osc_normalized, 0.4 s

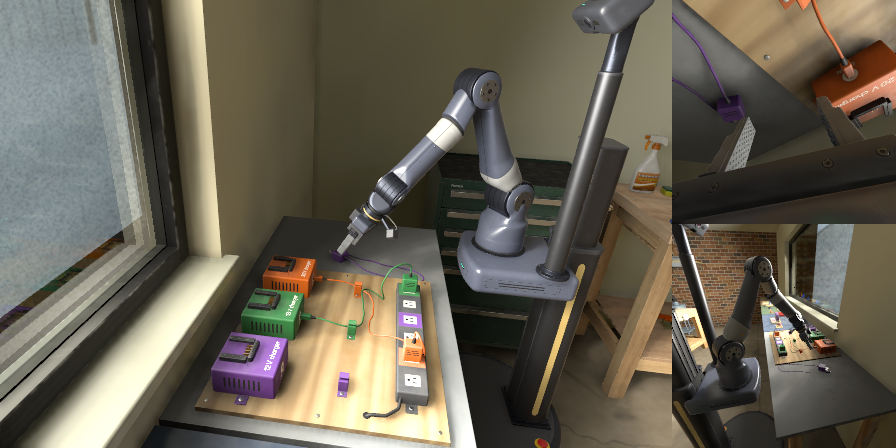R 527 172 119, 48 -14 -86, 36 93 5, 70. Base. Camera 447 1289 693, 10 -91 -41, -99 -13 4

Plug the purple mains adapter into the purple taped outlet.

[-0.049, -0.406, -0.092, -0.161, -0.214, -0.165, -0.28, 0.000, 0.000, 0.000]
